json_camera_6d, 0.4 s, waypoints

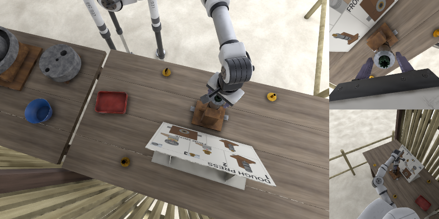R 202 -41 719, 6 28 96, -72 -65 23, 65. Base. Camera 901, -6 -28 -96
{"arm": {"position": [0.202, -0.041, 0.719], "rotation": [-0.687, 0.708, -0.165, -0.725, -0.650, 0.230], "gripper": 0.065}, "base": [0.000, 0.000, 0.000]}

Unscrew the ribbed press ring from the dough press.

{"arm": {"position": [0.202, -0.041, 0.719], "rotation": [-0.995, -0.064, 0.071, 0.081, -0.958, 0.275], "gripper": 0.065}, "base": [0.000, 0.000, 0.000]}
